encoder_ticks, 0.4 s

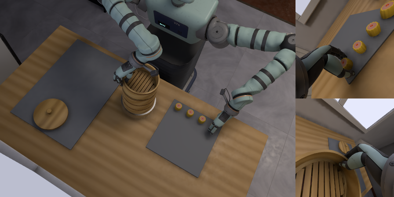R joints 145 31 -99 78 -127 119 -108, 585 2 1022, 6 -1 -100, 74 -67 5, 0, tips 14 34 104, 18 45 106, 3 44 104. L joints 76 122 -79 127 92 -32 33, 460 415 823, 0 0 -100, -98 18 0, 44, tips 13 -11 105, 17 -68 106, 3 -68 105. Torso joints 111. Base. Camera 1006 289 1916, -41 -17 -89, -50 86 7
3699,2405,921,2939,607,3400,820,0,14,34,104,18,45,106,3,44,104,2916,3436,1154,3491,3096,1685,2424,44,13,-11,105,17,-68,106,3,-68,105,111,0,0,2048

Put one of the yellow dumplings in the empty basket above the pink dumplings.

3676,2418,940,2941,623,3388,824,0,20,73,78,15,20,93,4,33,98,2916,3436,1154,3491,3097,1685,2424,44,13,-11,105,17,-68,106,3,-68,105,111,0,0,2048
